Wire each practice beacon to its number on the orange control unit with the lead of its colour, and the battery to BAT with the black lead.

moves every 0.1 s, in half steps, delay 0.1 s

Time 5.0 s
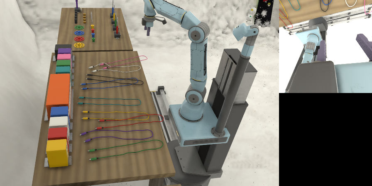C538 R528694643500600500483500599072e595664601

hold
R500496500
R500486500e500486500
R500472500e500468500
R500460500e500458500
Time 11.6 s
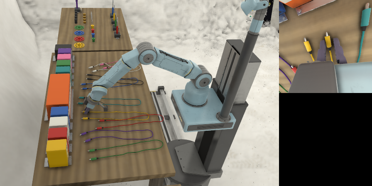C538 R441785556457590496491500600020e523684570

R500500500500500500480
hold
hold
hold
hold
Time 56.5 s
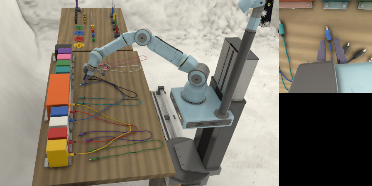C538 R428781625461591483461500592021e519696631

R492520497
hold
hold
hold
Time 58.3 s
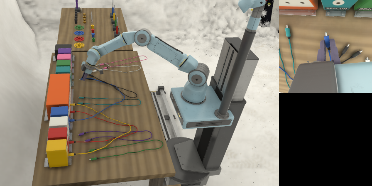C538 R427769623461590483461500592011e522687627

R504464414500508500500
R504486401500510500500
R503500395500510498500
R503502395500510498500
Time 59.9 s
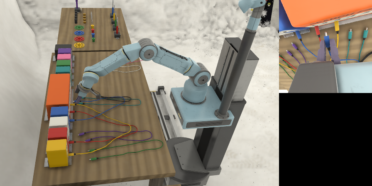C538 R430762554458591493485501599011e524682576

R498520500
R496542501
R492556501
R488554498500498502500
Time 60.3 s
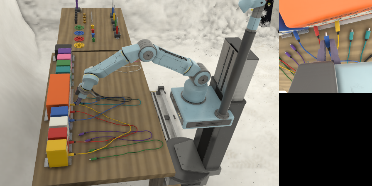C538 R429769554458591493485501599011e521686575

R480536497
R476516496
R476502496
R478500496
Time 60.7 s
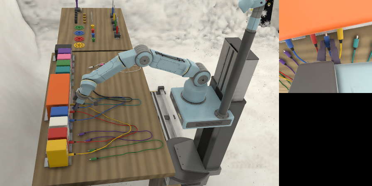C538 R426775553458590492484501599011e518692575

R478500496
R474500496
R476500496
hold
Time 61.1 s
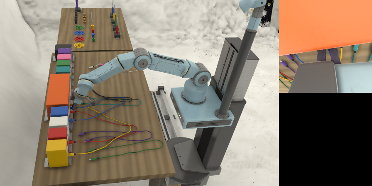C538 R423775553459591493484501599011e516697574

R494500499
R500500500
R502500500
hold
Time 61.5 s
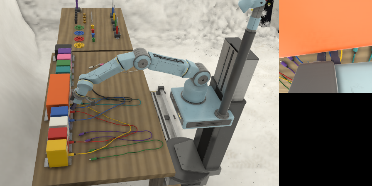C538 R423775553458590492484501599011e517696575

hold
R502500500500500498510
R502500500500500498507
hold
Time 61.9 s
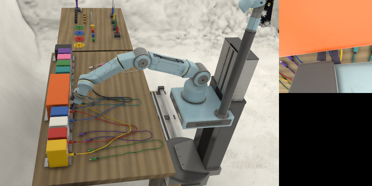C538 R423775553458591492484501599018e517696575

hold
R502498500
R506486499
R514470500
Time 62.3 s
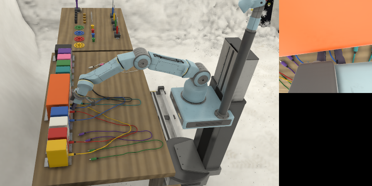C538 R423775553459591492484501599018e517695575

R525454510
R532448526500502500503
R534462554500506500500
R532484576500508500500
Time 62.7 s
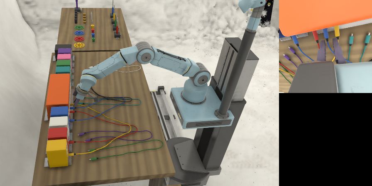C538 R429765557458590493485501599021e523682578

R530498588500508500500
R530500590500508500500
R528500588500508500500
R527500583500508500500
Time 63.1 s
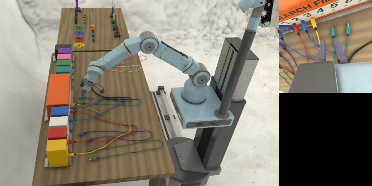C538 R435764576457590496491501600021e526673589

R522500564500506498500
R514500541500504498500
R507502519
hold
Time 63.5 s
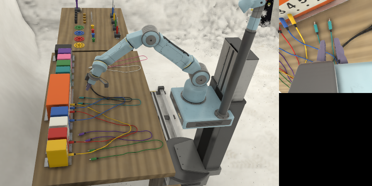C538 R439764588458591497495501600021e528671594

R500500500
hold
R498504502
R492518501
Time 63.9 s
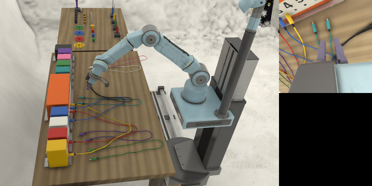C538 R440764588458591497495501600021e528671594

R482536501
R469558501502502500500
R463574502
R467568501500502502500
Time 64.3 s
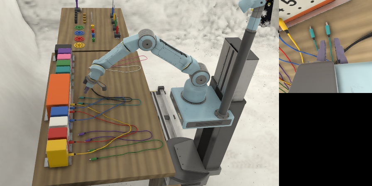C538 R434776589458591499496500600021e521681593

R475550502500502502500
R484532499
R490522498
hold
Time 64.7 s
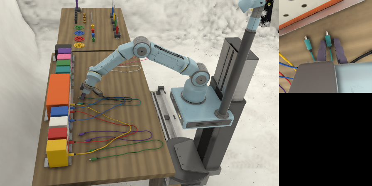C538 R430785589457590499497500600021e517689593

hold
R500502500
R500502500500500500479
hold
hold
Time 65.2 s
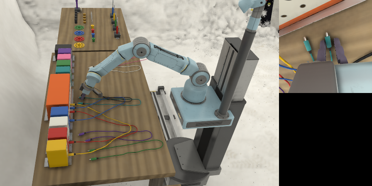C538 R430785589457590499497500600014e517689593

hold
hold
hold
hold
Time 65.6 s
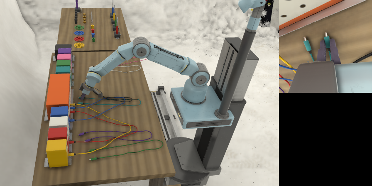C538 R430785589457590499497500600011e517689593

hold
R500484500
R500464500
R500438500
R498424500500498500500
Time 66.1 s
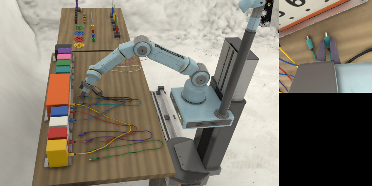C538 R430777589457590499497500600011e519685593

R488420496500492500500
R477428492500486500500
R473456492500484500500
R479484494500486500500
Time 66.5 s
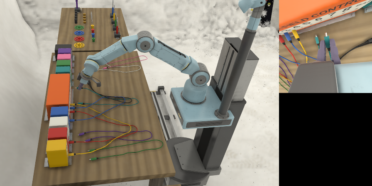C538 R426763587458590495488500599011e521681596

R488498496500492500500
hold
hold
R500500500
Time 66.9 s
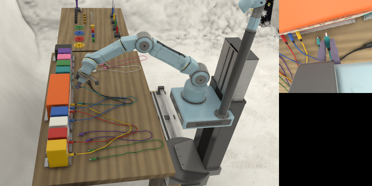C538 R424763587458590494485500599011e520682596

hold
hold
B500493500
B500479500
B500463500
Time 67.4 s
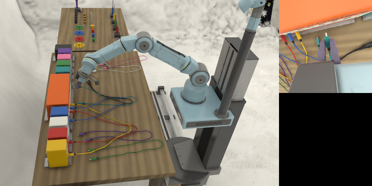C538 R424763590458590494485499599011e519682600

B500452500
B500446501
B500444501
B500448500
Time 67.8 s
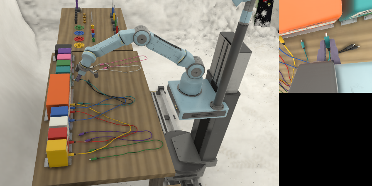C538 R420763613458590494485500599011e516682622

B500457500
B500469500
B500483500
hold
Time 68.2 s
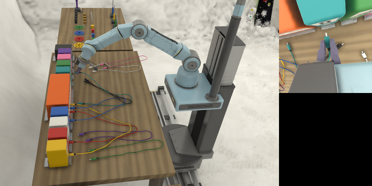C538 R417763628458590494485500599011e513682637

hold
hold
hold
hold
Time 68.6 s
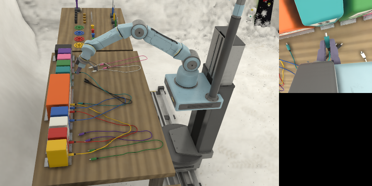C538 R417763627458590494485500599011e513682636

hold
R500520500
R498540500
R492556501
R488554500498498500500
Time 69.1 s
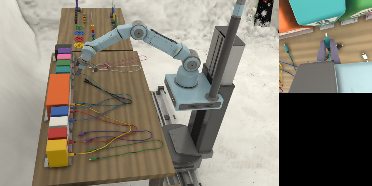C538 R417768627458590494485500599011e511686636

R482538497
R476516496
R476502496
R478500496
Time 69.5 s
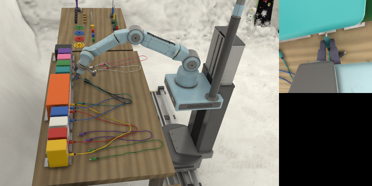C538 R413775626458591493484501599011e507694636

R478500496
R474500498
hold
hold
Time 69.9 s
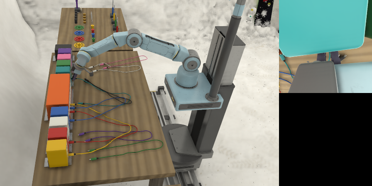C538 R410775626460591493484501599011e506698636

R494500501
R500500500
R502500500
hold
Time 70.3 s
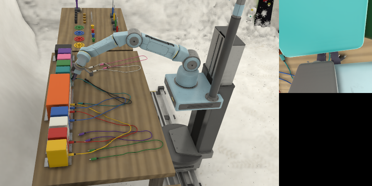C538 R410775626458591493484501599011e506696636

hold
R502500502500500500510
R502500502500500500507
hold
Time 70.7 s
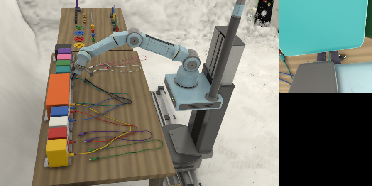C538 R410775626458590492484501599013e507696636

R502500502
R502496502
R508482501
R517464497
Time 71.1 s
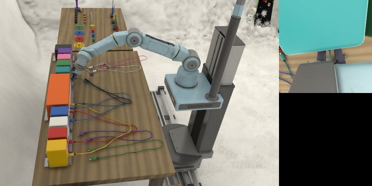C538 R411774626458590492484501599018e507695636

R531448483500502500503
R545448463
R549466435500504500500
R547488412500506500500
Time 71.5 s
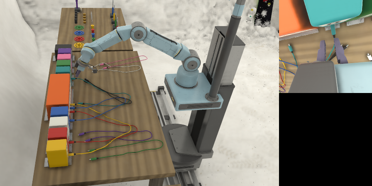C538 R419764618457590493486501599021e514681631

R546500402502506500500
R546502404502506500500
R546500402500506500500
R544500404500508498500
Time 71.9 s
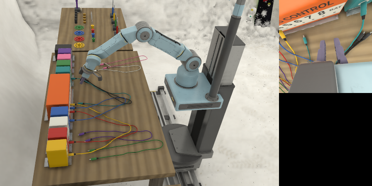C538 R430764596457590496490500600021e521676614

R546502406500508498500
R543502410500506500500
R534500429500504500500
R524500453
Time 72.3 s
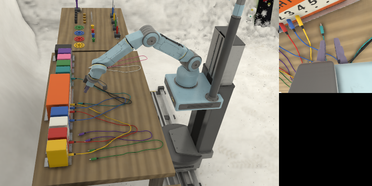C538 R439764577457590498495500600021e527675600

R512502478
R503500492
hold
hold
R492518501500502500500
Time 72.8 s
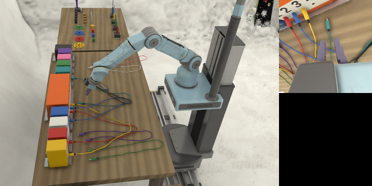C538 R440764574457590498495500600021e529675598

R482538501
R467562501
R462572500
R465568500498502500500
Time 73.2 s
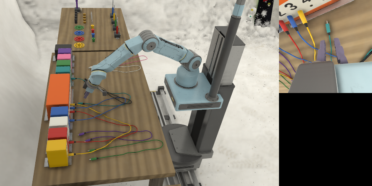C538 R435774575458591498496500600021e522686596

R474550500
R486532500
R492522499
R496508499
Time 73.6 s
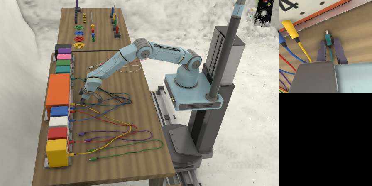C538 R430784574458591498497501600021e518694596

hold
hold
R500500500500500500479
hold
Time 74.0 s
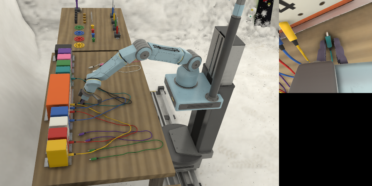C538 R430785574458591498497501600021e518694596

hold
hold
hold
hold
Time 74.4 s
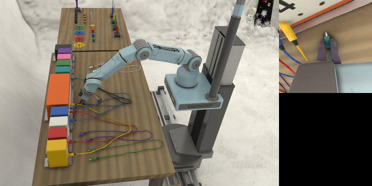C538 R430785574458591498497501600011e518694596

hold
hold
R500486500
R500468500
R502444502
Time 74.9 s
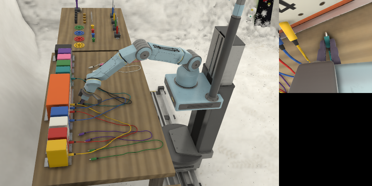C538 R430783574458591498497501600011e519692597

R499428506
R495422519500498500500
R488430537500494500500
R482452560500492500500
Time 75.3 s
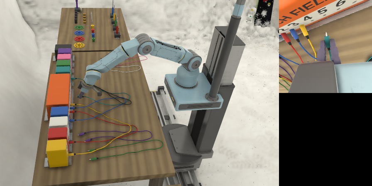C538 R429767577457590497496501600011e521683602

R475476577500490500500
R475492581500488500500
R475498577500488500500
R482500560500492500500
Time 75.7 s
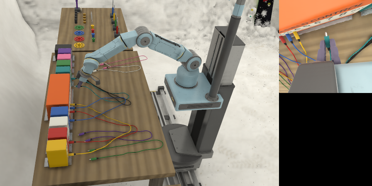C538 R424762594458591494488501599011e517681616

R488502539500496500500
R495500517
hold
hold
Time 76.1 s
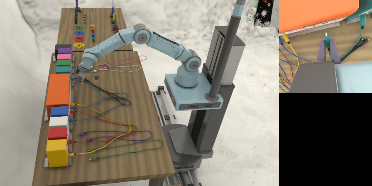C538 R422762601458590493485501599011e516681620

hold
R498520500500498500500
R496542499
R492558499
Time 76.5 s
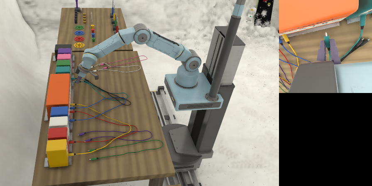C538 R422765601458590493484501599011e514684620

R488554498
R482536497502498500500
R476516496
R476502496500500500500
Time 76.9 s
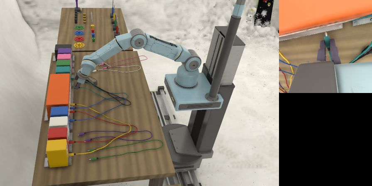C538 R419775601458591493483500599011e511690619

R478500496
R478500496
R476500496
R480500497
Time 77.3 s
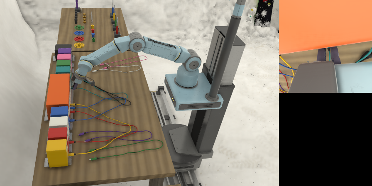C538 R415775600459591493484500599011e509696618

R486500498
R492500499
R500500500
R502500500
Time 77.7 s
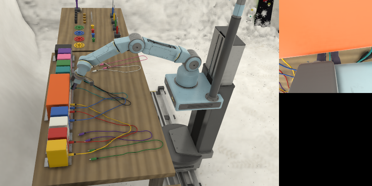C538 R415775600459591493484500599011e509696619

hold
hold
R502500500500500500510
R502500500500500500507
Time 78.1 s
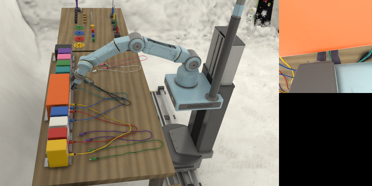C538 R415775600458590493483500599011e509695619

hold
hold
R502496500
R506482499
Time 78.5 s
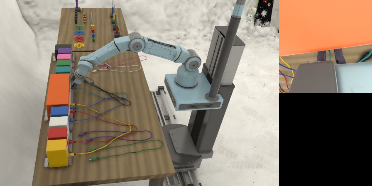C538 R415775600458591493483500599018e509695619

R514466500
R528452515500498500503
R539448535500494500500
R542462564500490500500
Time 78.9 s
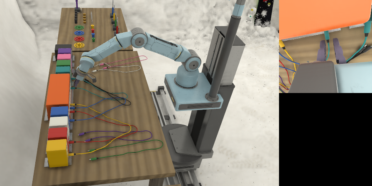C538 R420765603458590492481500598021e514683622

R541488584500488500500
R539500596500486498500
R541500596500484498500
R539500594500484500500
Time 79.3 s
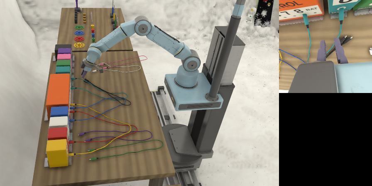C538 R429764623459591488471500596021e519673639

R538502593500486500500
R539500596500486500500
R539500594500484500500
R539500594500484500500
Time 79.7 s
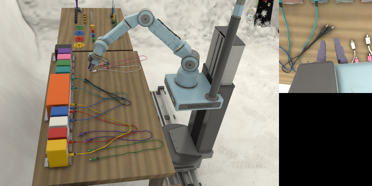C538 R438764644461590483460500592021e524669659

R538500593500486500500
R539500594500486500500
R538502587498486500500
R530502568498490500500
